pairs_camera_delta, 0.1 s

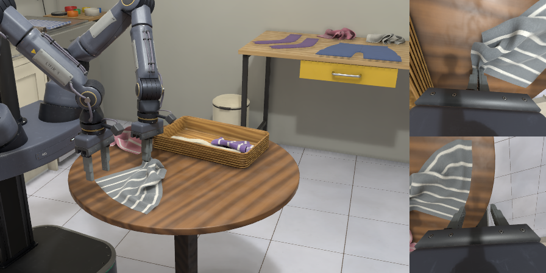R -297 97 1401, 1 92 39, -46 35 -82, 59. L -191 66 1648, -7 96 28, -55 20 -81, 2. Camera 731, 0 -92 -39

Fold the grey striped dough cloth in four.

R: position x=-8 y=-3 z=+32 rotation rx=+0.0 ry=+6.0 rz=+2.6 | L: position x=+1 y=-2 z=-1 rotation rx=-3.6 ry=+2.6 rz=+4.1 grip=-2
